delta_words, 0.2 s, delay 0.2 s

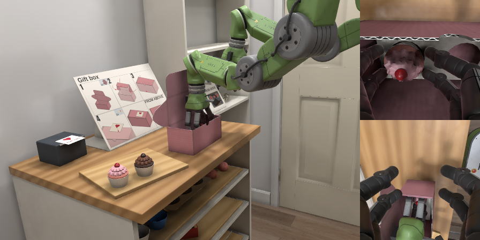R 181 228 1254, -18 98 11, 80 21 -56, 55, tips 18 -36 147, 18 35 147, -18 35 147, -18 -35 147. L 47 375 1129, 0 100 1, -57 0 -82, 53, tips 18 13 146, 18 -56 147, -18 -55 146, -18 11 146. Base. Camera 414, -2 28 96, 100 6 0

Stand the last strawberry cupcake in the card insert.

R right 0 tipaway 0 open 1t500500500i500500500m500500500r500500500 L up 6 open 3t501501501i500499500m500499501r500503501 B500500500
